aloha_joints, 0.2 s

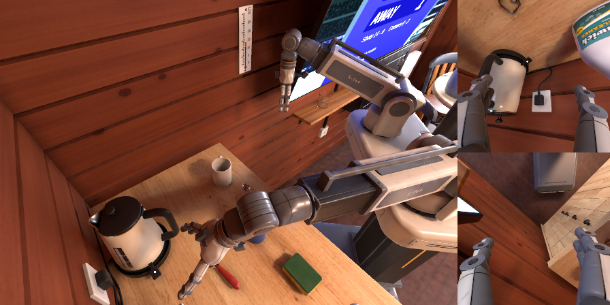R joints 13 112 12 0 -112 -103, 440 -260 217, 0 0 -100, 0 100 0, 126, tips 0 -75 146, 12 74 147, -12 74 147. L joints 27 98 116 13 -58 -109, 684 440 185, 65 12 -75, -19 98 -1, 126, tips 0 75 145, 12 -74 147, -12 -74 146. Torso joints 698. Camera 531 638 739, 13 -71 -69, -99 -14 -4
[0.470, 1.702, 0.116, 0.224, -1.007, -1.898, 1.00, 0.000, 0.075, 0.145, 0.012, -0.074, 0.147, -0.012, -0.074, 0.146, 0.227, 1.959, 0.012, 0.000, -1.960, -1.798, 1.00, 0.000, -0.075, 0.146, 0.012, 0.074, 0.147, -0.012, 0.074, 0.147, 0.698]

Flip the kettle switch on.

done
